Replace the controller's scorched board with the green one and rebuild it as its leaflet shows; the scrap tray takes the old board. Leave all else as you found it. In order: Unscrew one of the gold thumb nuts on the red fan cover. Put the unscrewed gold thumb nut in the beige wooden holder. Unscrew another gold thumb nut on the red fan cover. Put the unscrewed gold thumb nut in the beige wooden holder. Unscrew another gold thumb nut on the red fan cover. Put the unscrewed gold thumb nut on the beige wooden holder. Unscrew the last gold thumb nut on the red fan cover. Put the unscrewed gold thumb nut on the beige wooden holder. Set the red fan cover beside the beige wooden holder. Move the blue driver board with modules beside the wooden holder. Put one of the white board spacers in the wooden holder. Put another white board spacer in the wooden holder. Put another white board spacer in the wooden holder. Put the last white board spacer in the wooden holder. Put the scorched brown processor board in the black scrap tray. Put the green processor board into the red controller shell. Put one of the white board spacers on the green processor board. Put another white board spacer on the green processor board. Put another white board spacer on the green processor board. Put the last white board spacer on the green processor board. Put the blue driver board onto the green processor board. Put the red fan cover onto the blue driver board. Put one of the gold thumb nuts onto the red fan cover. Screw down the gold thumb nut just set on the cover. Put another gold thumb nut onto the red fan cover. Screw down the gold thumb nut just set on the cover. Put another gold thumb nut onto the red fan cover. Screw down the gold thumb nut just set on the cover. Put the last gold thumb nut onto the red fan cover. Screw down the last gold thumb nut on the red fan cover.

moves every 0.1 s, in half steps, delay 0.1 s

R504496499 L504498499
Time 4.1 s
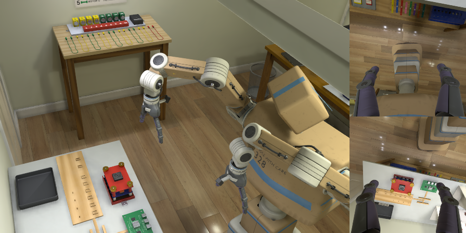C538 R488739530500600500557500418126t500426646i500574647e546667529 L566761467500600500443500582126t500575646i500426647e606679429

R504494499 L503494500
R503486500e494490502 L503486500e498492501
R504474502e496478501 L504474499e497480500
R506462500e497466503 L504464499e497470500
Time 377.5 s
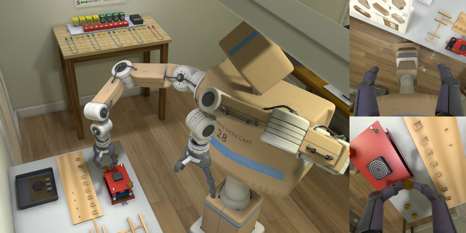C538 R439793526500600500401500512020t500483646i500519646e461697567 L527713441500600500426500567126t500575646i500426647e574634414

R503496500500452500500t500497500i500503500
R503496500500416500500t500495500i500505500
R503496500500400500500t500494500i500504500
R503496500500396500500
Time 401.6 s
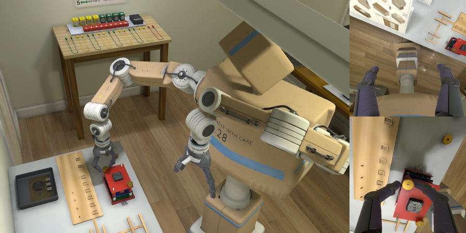C538 R439793526500600500565500576030t500476646i500523646e459694566 L527713441500600500426500567126t500575646i500426647e574634414

R503496500498396501500
R503498500500396500500
R503496500500398500500
R503496500500396500500
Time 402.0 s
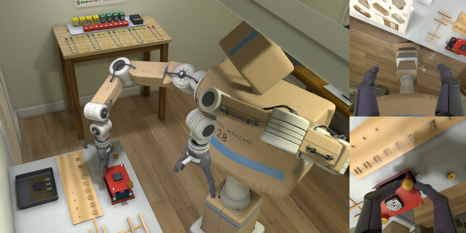C538 R438793526500600500491500600030t500476646i500523646e459693566 L527713441500600500426500567126t500575646i500426647e574634414

R504496502500398500500
R503496500500406500500e496492495
R503496500500438500500
hold
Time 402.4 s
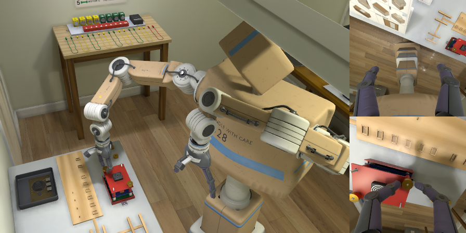C538 R438792526500600500433500574030t500476646i500523646e458692566 L527713441500600500426500567126t500575646i500426647e574634414

hold
hold
Rt500505500i500495500
hold
hold
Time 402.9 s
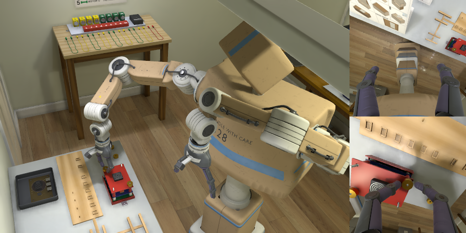C538 R438793526500600500432500574024t500479646i500520646e458692566 L527713441500600500426500567126t500575646i500426647e574634414

Rt500499500i500495500
Rt500501500i500499500
Rt500505499i500493498
Rt500510497i500488496
Rt500512496i500485494
R503498500498524501500i500485494
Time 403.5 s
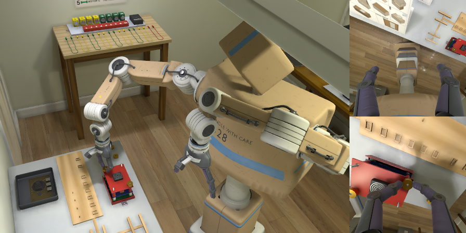C538 R438793526500600500432500574020t500481646i500518646e458692566 L527713441500600500426500567126t500575646i500426647e574634414

R503498500498568501500t500512496i500484494
R503496500500598500500
R503496500500610500500
R503496500500608500500
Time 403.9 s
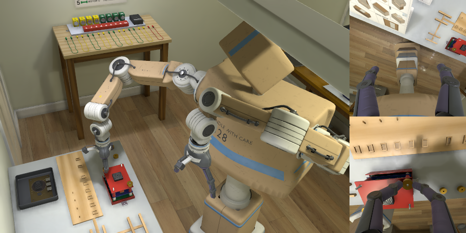C538 R438793526500600500491500600019t500482646i500518646e459692566 L527713441500600500426500567126t500575646i500426647e574634414

R503496500500608500500
R503498500500610500500
R503498500501610502500
R503496500501610502500
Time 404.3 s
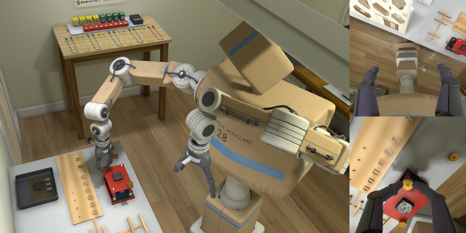C538 R439793526500600500567500574019t500482646i500518646e459693567 L527713441500600500426500567126t500575646i500426647e574634414

R503496500500612500500
R503498500500610500500
R503498500500610500500
R503496500500610500500
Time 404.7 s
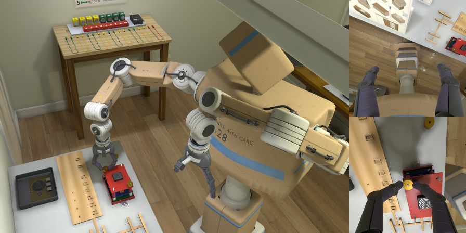C538 R439793526500600500600500500019t500482646i500518646e459694567 L527713441500600500426500567126t500575646i500426647e574634414

R502498499500610500500
R502498499500610500500
R502496499500612500500
R502498499500612500500e499498498
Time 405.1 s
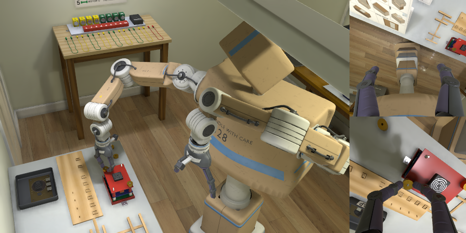C538 R439793526500600500567500425019t500482646i500518646e460695567 L527713441500600500426500567126t500575646i500426647e574634414

R502498499500610500500
R502496499500608500500
R502498499501610502500
R503498500501608502500
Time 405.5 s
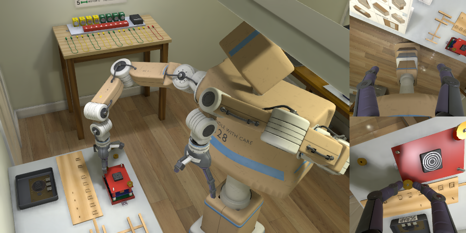C538 R439793526500600500489500401019t500482646i500518646e460695567 L527713441500600500426500567126t500575646i500426647e574634414

R500498500498608501500
R501498502498610501500
R501496502500610500500
R501498502500610500500
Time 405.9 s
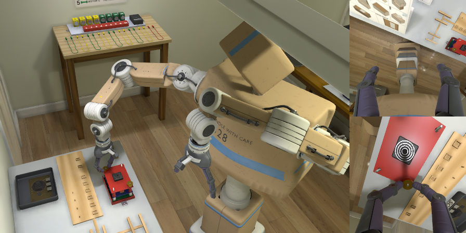C538 R439793526500600500420500440020t500481646i500518646e460696567 L527713441500600500426500567126t500575646i500426647e574634414

R501498502500612500500
R501498502500586500500
R501498502501542502500
hold
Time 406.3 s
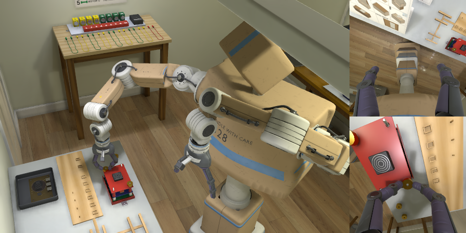C538 R439793527500600500400500496020t500481646i500517646e461697567 L527713441500600500426500567126t500575646i500426647e574634414

hold
R503498497500500500500
hold
hold
R503496497498496501500t500506498i500492497
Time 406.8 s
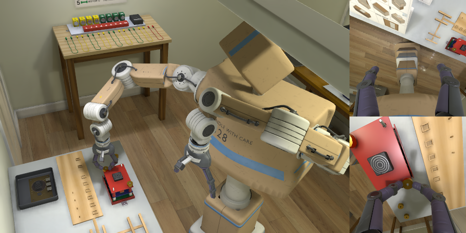C538 R439793526500600501400500497020t500481646i500517646e460697567 L527713441500600500426500567126t500575646i500426647e574634414

R503496497498484501500t500501500i500499500
R502496499500452500500t500498500i500502500
R502496499500418500500t500496500i500504500
R504498499500402500500t500496500i500504500
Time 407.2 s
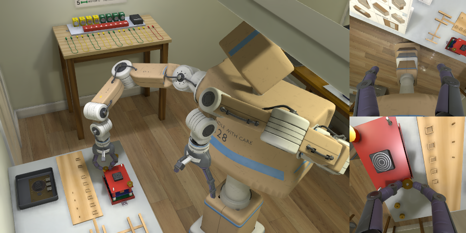C538 R438793526500600500404500472024t500479647i500519647e460697567 L527713441500600500426500567126t500575646i500426647e574634414

R504496499500400500500
R503496500500400500500t500499500i500502500
R504498502500400500500
R503496500500400500500i500501500
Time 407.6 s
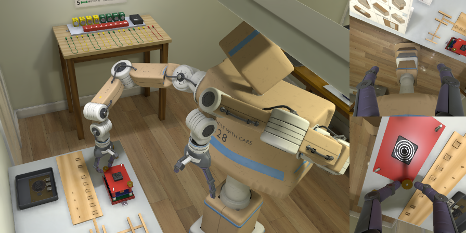C538 R438793526500600500450500414030t500476647i500523647e460696567 L527713441500600500426500567126t500575646i500426647e574634414

R503496500500402500500
R504496502500402500500
R504496502500402500500e496494495
R503498500500400500500
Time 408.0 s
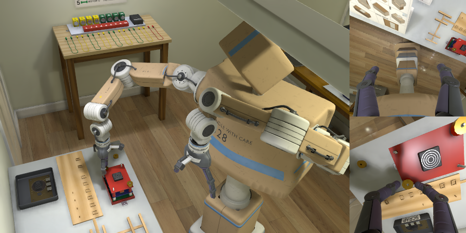C538 R439793526500600500522500402031t500476647i500523647e460695567 L527713441500600500426500567126t500575646i500426647e574634414

R503498500500400500500
R503498500500402500500
R503496500500402500500
R504496499500400500500
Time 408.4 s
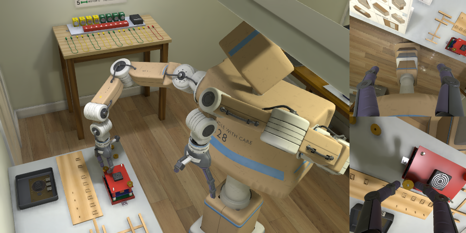C538 R438793526500600500583500444031t500476647i500523647e459695567 L527713441500600500426500567126t500575646i500426647e574634414

R504496499500408500500
R503496500500444500500
R503496500498478501500
hold
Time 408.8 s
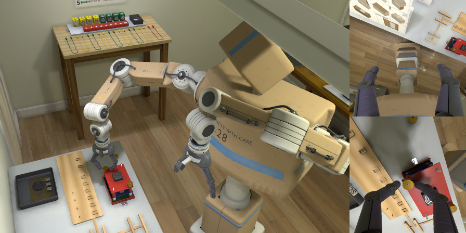C538 R438793526500600500600500495031t500476647i500523647e459694567 L527713441500600500426500567126t500575646i500426647e574634414

hold
Rt500506500i500495500
hold
Rt500506500i500495500
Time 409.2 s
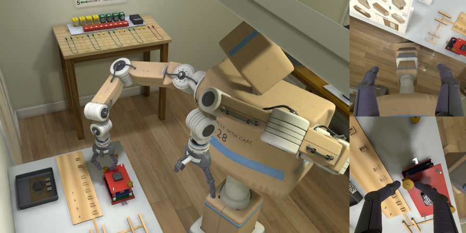C538 R438793526500600499600500495026t500479647i500521647e459694567 L527713441500600500426500567126t500575646i500426647e574634414

Rt500506500i500498500
Rt500503499i500496499
Rt500507497i500490496
Rt500510495i500483494
Rt500511495i500483493
R503496500500506500500t500511496i500483494
R503496500500534500500t500511496
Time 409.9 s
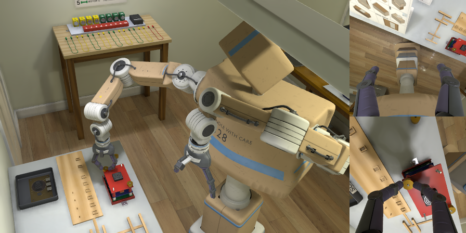C538 R438793526500600499600500494019t500483646i500519646e459694567 L527713441500600500426500567126t500575646i500426647e574634414

R504496502500566500500
R504496502500582500500
R503494500500582500500
R503494500500582500500
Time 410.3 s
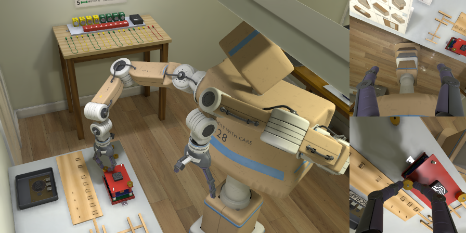C538 R439793526500600499586500448019t500483646i500518646e460695567 L527713441500600500426500567126t500575646i500426647e574634414

R503496500500578500500
R503496500500496500500
hold
hold
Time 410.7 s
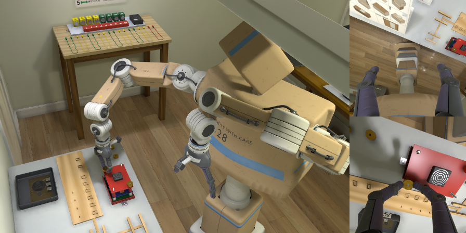C538 R438793526500600499572500430019t500483646i500518646e460695567 L527713441500600500426500567126t500575646i500426647e574634414

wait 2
Rt500510496i500485494
Rt500505499i500493498
Rt500499500i500501500
Rt500497500i500503500
Rt500496500i500504500
Rt500493500i500506500
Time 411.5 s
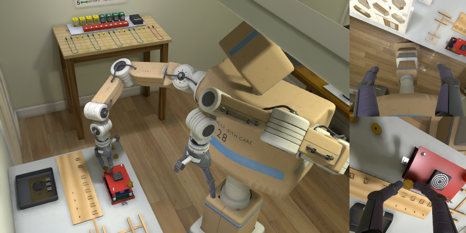C538 R438793526500600499572500431024t500480646i500521647e460695567 L527713441500600500426500567126t500575646i500426647e574634414

Rt500495500i500504500
Ri500502500
hold
R504480502
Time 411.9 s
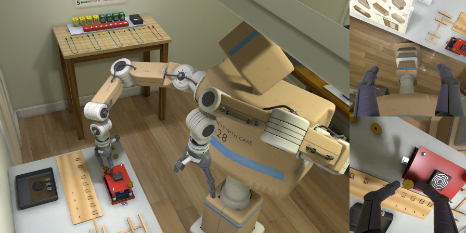C538 R438793526500600499572500431033t500475646i500525647e460695567 L527713441500600500426500567126t500575646i500426647e574634414

R504460502501500502500
R505458509501494502500
R507468523500482500500
R510482550500462500500
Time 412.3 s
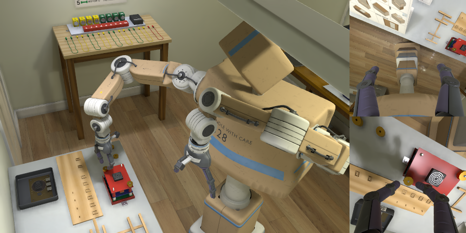C538 R439786528499600500575501434033t500475646i500525647e461690571 L527713441500600500426500567126t500575646i500426647e574634414

R512496577500440500500
R513516590500426500500
R514538592500420500500
R513552587500420500500
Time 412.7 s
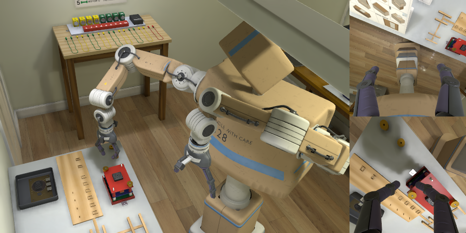C538 R441788544500600500597500474033t500475646i500525647e465682578 L527713442500600500426500567126t500575646i500426647e574634414

R513560587500418500500
R512554577498426501500
R512542562498440501500
R509522540501462502500
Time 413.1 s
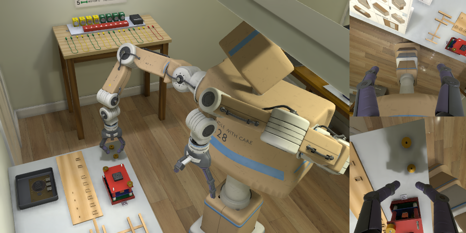C538 R443801562500600500595500531033t500475646i500525647e466683580 L527713441500600500426500567126t500575646i500426647e574634414

R505506514
R504498502
hold
hold
